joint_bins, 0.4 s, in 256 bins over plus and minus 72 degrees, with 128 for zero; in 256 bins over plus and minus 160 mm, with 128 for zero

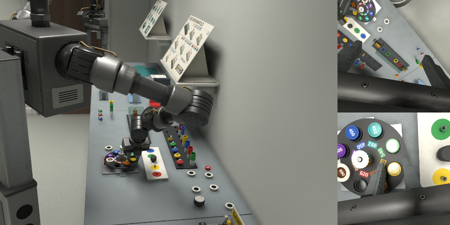R joints 69 48 -122 128 -24 -39 -103, 340 -184 54, 20 39 -90, 90 -44 1, 31. L joints 138 12 -85 125 -69 45 -146, 313 52 503, 0 0 -100, 0 100 0, 110. Torso joints 886. Base. Camera -480 -1149 808, 67 63 -39, 70 -71 7

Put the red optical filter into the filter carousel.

139 132 129 134 118 132 139 71 128 128 128 128 128 128 128 255 128 128 128 128
